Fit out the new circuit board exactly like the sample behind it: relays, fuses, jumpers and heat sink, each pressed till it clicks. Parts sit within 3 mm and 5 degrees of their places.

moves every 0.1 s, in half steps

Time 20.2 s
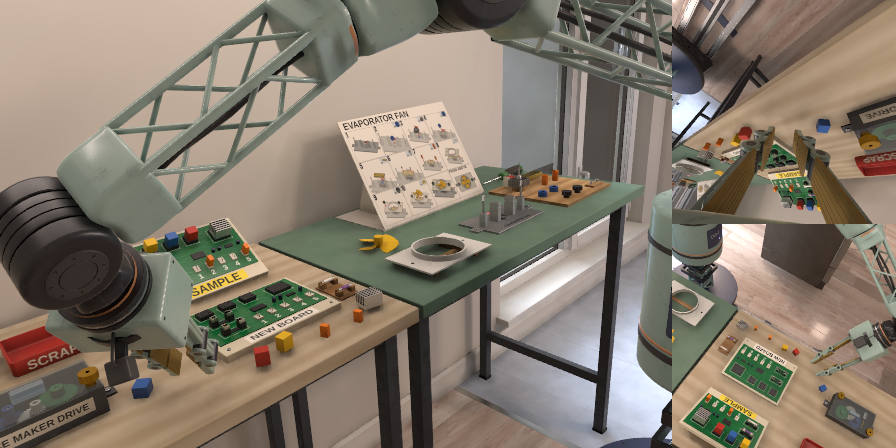C518 R442601413503576565400500505038e535486407

R496540501
R498526501
R500514500
hold
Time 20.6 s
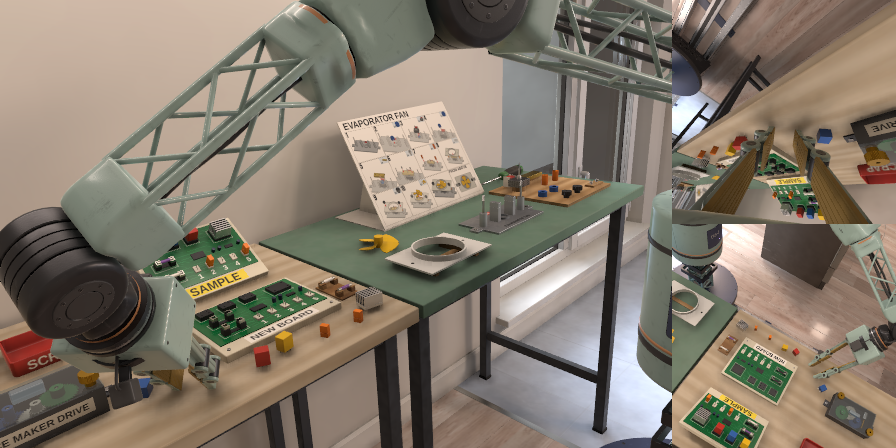C518 R442606413503575566400500505038e534490406

hold
hold
hold
R500500500500500500462
hold
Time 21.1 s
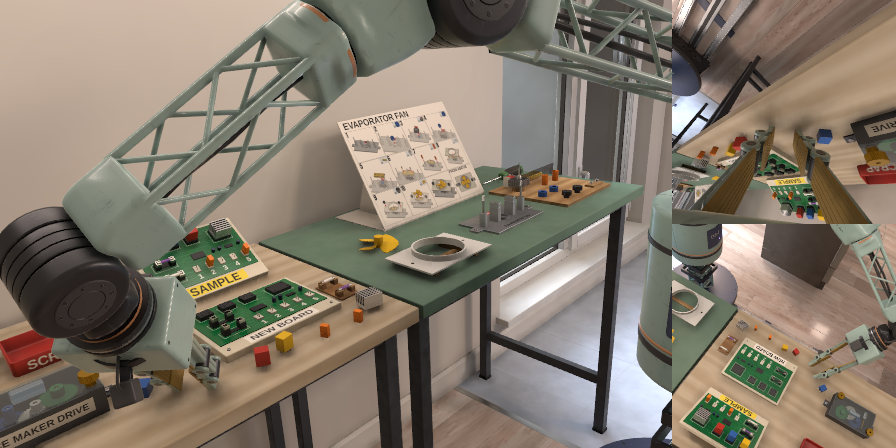C518 R442606413503575566400499505038e534490406

hold
hold
hold
hold
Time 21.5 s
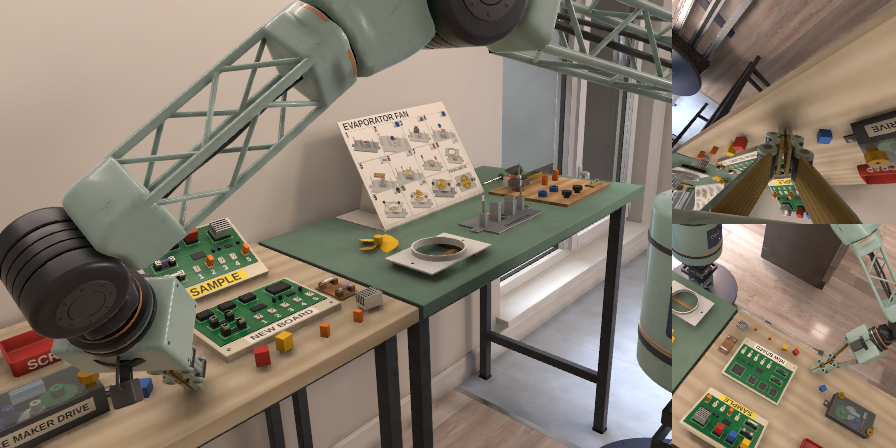C518 R442606413503575566400500505000e534490406

hold
hold
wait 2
R499502498
hold
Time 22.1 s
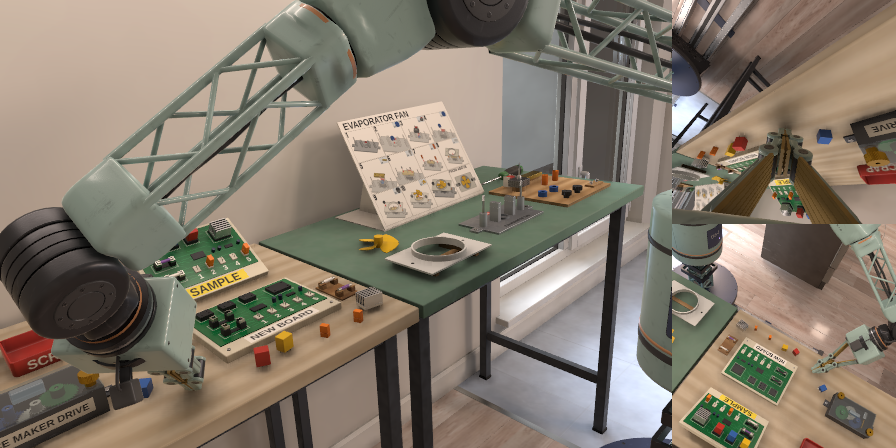C518 R442606413503575566400500505000e534490406

hold
hold
R500500500500500500538
hold
hold
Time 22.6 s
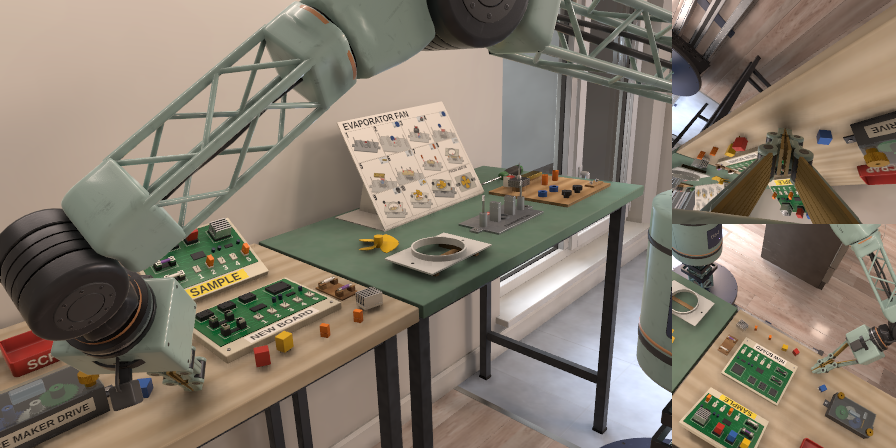C518 R442606413503575566400500505000e534490406

hold
hold
hold
R500500500
